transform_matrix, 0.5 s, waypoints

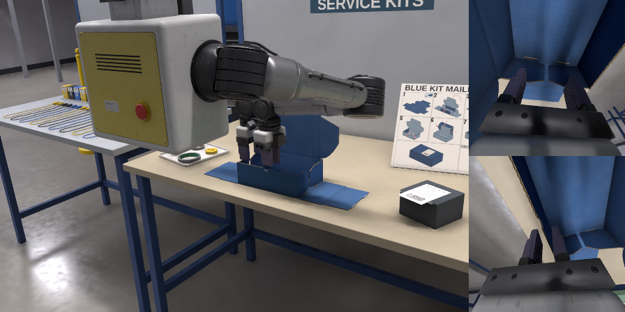R 415 -19 908, 0 0 -100, 99 -12 0, 21. L 485 112 887, 0 0 -100, -100 2 0, 67. Base. Camera -694 -838 1416, 71 62 -33, 64 -77 -7
right matrix: 0.121 0.993 0.001 0.415 0.993 -0.121 0.002 -0.019 0.002 0.000 -1.000 0.908; gripper: 0.021
left matrix: -0.015 -1.000 0.001 0.485 -1.000 0.015 0.005 0.112 -0.005 -0.001 -1.000 0.887; gripper: 0.067
base: 0.000 0.000 0.000

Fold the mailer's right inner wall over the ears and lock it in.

right matrix: 0.652 0.758 0.000 0.444 0.758 -0.652 -0.010 -0.122 -0.007 0.007 -1.000 0.910; gripper: 0.012
left matrix: -0.016 -1.000 -0.018 0.484 -1.000 0.016 0.003 0.113 -0.002 0.018 -1.000 0.876; gripper: 0.068
